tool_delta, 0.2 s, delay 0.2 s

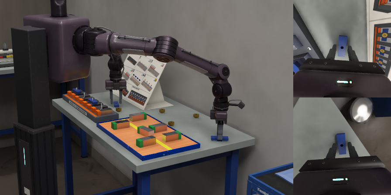R 323 735 1920, 0 100 0, -9 0 -100, 37. L -167 734 2435, 0 100 0, 99 0 15, 37. Base. Camera 744, 0 28 96, 100 0 0

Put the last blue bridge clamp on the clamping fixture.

R500500508500500500500 L501500508500500500500 B500500500
